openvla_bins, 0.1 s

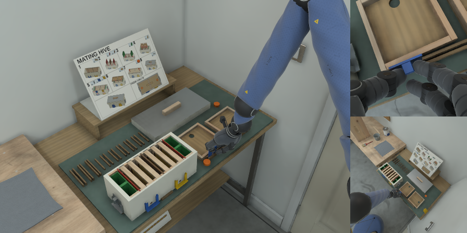R 178 140 1502, -25 45 86, 94 -9 32, 3, tips 0 -14 176, 15 15 179, -15 7 176. Base. Camera 1189, -1 -75 -66

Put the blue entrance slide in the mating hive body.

128 128 119 128 128 128 0 128 128 128 128 128 128 128 128 128 128 128 128
